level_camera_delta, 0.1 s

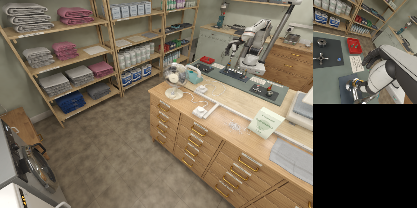R 783 596 1461, 1 100 0, -8 0 100, 62, tips 21 25 177, 34 108 178, 9 108 178, -14 57 94, -30 56 84. Base. Camera 1662, 2 66 75, 100 -2 0

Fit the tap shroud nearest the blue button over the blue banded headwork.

R458514514500485501501t500500500i500500500m500500500r500500500l500500500 B500500500
